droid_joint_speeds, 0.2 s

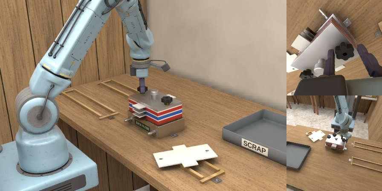R joints 14 33 38 112 -43 52 -122, 508 117 136, 0 0 -100, 51 86 0, 47. Torso joints 522. Base. Camera -273 -1059 634, 52 78 -35, 82 -57 -5

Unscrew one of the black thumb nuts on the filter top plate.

[-0.22, -0.12, -0.28, 0.08, 0.27, -0.13, 1.15, 0.35, 0.000, 0.000, 0.000, 0.00]
